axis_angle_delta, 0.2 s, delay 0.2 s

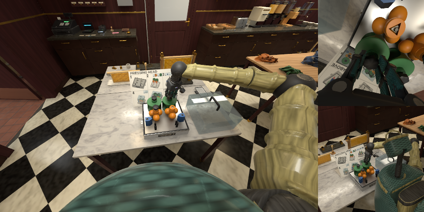R 700 -145 194, 23 9 -97, -34 94 1, 35. Base. Camera 129 -8 699, 68 -7 -73, -10 -100 0

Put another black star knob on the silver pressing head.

position: 0.0 0.0 -0.3; rotation: 0.00 0.02 -1.00 43.9; gripper: 0.0
base: 0.0 0.0 0.0
